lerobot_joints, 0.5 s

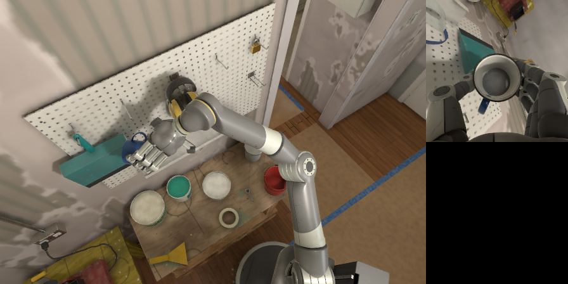R joints 66 63 123 69 -88 91 -105, 715 -124 773, 68 41 -61, -28 91 30, 74, tips 0 -50 176, 30 42 178, 0 48 178, -30 44 178. Torso joints 989. Camera 317 129 1519, 23 -43 -87, -92 -38 -6
{"j1.pos": 66.0, "j2.pos": 62.9, "j3.pos": 122.9, "j4.pos": 69.0, "j5.pos": -87.5, "j6.pos": 91.1, "j7.pos": -105.4, "grip.pos": 49, "thumb_x.pos": 0.0, "thumb_y.pos": -49.6, "thumb_z.pos": 175.5, "index_x.pos": 30.3, "index_y.pos": 42.0, "index_z.pos": 177.6, "middle_x.pos": 0.0, "middle_y.pos": 47.8, "middle_z.pos": 177.9, "ring_x.pos": -30.3, "ring_y.pos": 43.5, "ring_z.pos": 178.0, "t1.pos": 988.9}

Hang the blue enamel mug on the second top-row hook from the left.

{"j1.pos": 60.4, "j2.pos": 59.4, "j3.pos": 120.6, "j4.pos": 55.2, "j5.pos": -85.9, "j6.pos": 94.2, "j7.pos": -126.8, "grip.pos": 39, "thumb_x.pos": 0.0, "thumb_y.pos": -29.2, "thumb_z.pos": 172.4, "index_x.pos": 30.3, "index_y.pos": 33.1, "index_z.pos": 176.4, "middle_x.pos": 0.0, "middle_y.pos": 32.0, "middle_z.pos": 175.9, "ring_x.pos": -30.3, "ring_y.pos": 32.7, "ring_z.pos": 176.7, "t1.pos": 988.9}
